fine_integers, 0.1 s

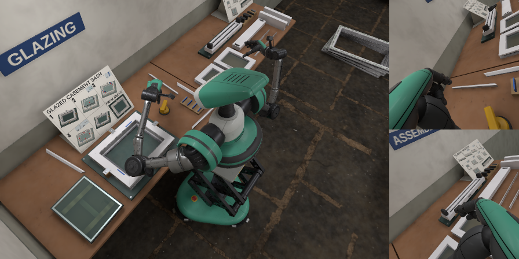R 253 -527 303, 78 35 -52, 41 -91 0, 96, tips 15 -12 123, 21 106 124, 4 106 125, -13 107 122, -28 104 102. L 475 -6 218, 17 -26 -95, -52 80 -31, 72, tips 15 12 123, 15 -106 124, 6 -43 74, -10 -40 66, -21 -39 60. Base. Camera -185 644 1263, 29 -46 -84, -80 -60 5
25282,-52687,30301,-25163,-5453,-14129,9600,1493,-1203,12306,2112,10564,12424,394,10632,12533,-1256,10668,12163,-2814,10436,10223,47494,-647,21819,-8539,28890,-4639,7170,1510,1229,12299,1538,-10552,12378,600,-4331,7421,-972,-4005,6625,-2140,-3900,5977,0,0,0

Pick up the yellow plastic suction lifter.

25290,-52699,30292,-25160,-5458,-14139,9600,1492,-1200,12307,2112,10562,12425,393,10631,12533,-1256,10666,12164,-2814,10435,10224,48020,-1707,19439,-7675,28080,-3067,7138,1503,1195,12310,1563,-10563,12422,601,-4330,7410,-975,-4029,6647,-2060,-3886,5973,2,-10,-3
